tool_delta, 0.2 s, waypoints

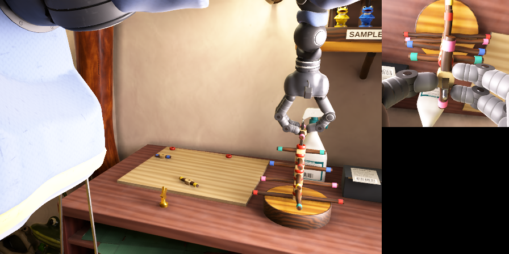R 309 271 939, 7 98 19, -96 1 29, 15, tips 0 -20 158, 15 18 160, -15 18 160. Base. Camera 524, 0 27 96, 100 0 0

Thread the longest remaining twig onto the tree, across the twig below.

R505501520500500500485t500502499i500498499m500499499 B500500500
